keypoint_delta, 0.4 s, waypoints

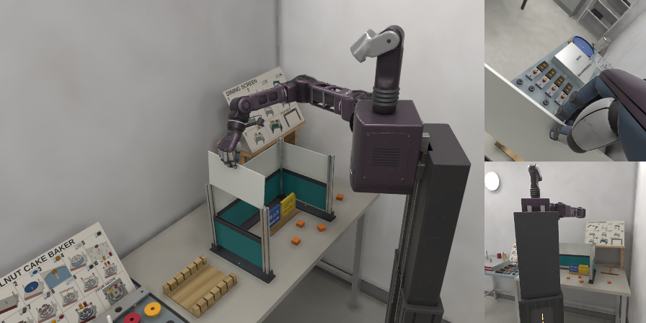R -74 700 1206, 6 99 -8, -56 -4 -83, 0, tips 13 33 104, 18 44 105, 4 43 105, -11 42 102, -22 42 91. Base. Camera 1157, -3 50 87, 100 7 0

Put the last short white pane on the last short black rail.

R507501501t501527487i498481490m500495497r501497499l500500500
